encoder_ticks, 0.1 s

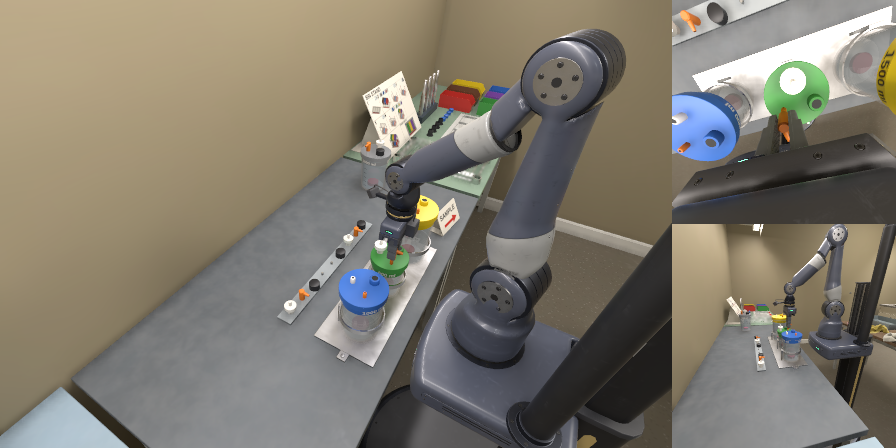R joints 16 11 122 0 46 -16, 315 -71 1025, 0 0 -100, 1 -100 0, 15. Torso joints 582. Base. Camera 114 561 1636, 39 -67 -63, -86 -52 2
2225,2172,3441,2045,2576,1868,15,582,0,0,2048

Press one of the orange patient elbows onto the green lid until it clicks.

2224,2172,3441,2045,2576,1869,0,582,0,0,2048
